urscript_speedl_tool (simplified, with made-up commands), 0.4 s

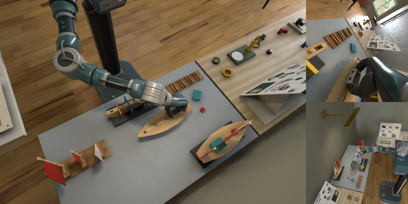R 147 744 326, 20 94 -29, 83 0 56, 44, tips 16 15 124, 24 75 125, 7 75 125, -9 41 58, -21 39 53. Base. Camera 825, 5 89 45, 100 -6 0

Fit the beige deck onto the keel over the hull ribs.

speedl(in_tool([0.088, -0.071, -0.190, 0.03, 0.01, 0.08]), a=5)
rq_move(175)
set_thumb([0.000, 0.000, 0.000])
set_index([0.000, 0.000, 0.000])
set_middle([0.000, 0.000, 0.000])
set_ring([-0.001, 0.002, -0.003])
set_little([-0.001, 0.003, -0.002])
set_base([0.000, 0.000, 0.000])
